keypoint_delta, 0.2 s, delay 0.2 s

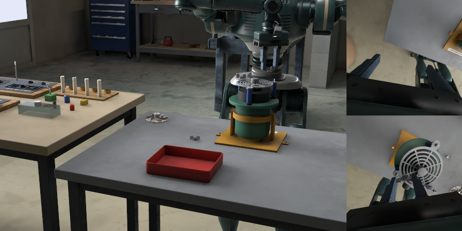R 334 332 1674, -1 100 0, -96 -1 -27, 35. L 685 289 1665, 0 100 0, -97 0 24, 110. Base. Camera 599, 0 29 96, 100 0 0

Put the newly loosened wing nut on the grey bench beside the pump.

R410495468466500493533500511 L500500500 B500500500
